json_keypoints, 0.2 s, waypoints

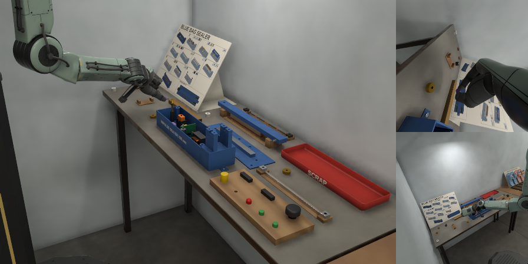R 535 194 79, 70 -3 -71, 19 97 14, 1, tips 20 41 148, 22 67 151, 8 54 76, -13 52 67. Base. Camera -225 -1154 671, 51 74 -43, 83 -56 2
{"arm": {"points": [450.4, 198.4, 164.1, 532.7, 184.2, 77.3, 536.6, 204.3, 80.2], "thumb": [19.5, 40.9, 148.3], "index": [21.7, 67.3, 150.5], "middle": [8.2, 53.9, 75.6], "ring": [-13.5, 51.5, 67.2]}, "base": [0.0, 0.0, 0.000]}

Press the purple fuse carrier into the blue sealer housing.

{"arm": {"points": [452.7, 197.5, 173.5, 529.4, 178.2, 82.7, 535.7, 196.9, 86.3], "thumb": [20.6, 51.1, 145.3], "index": [23.9, 56.2, 146.4], "middle": [8.2, 53.1, 76.3], "ring": [-13.5, 51.6, 67.1]}}
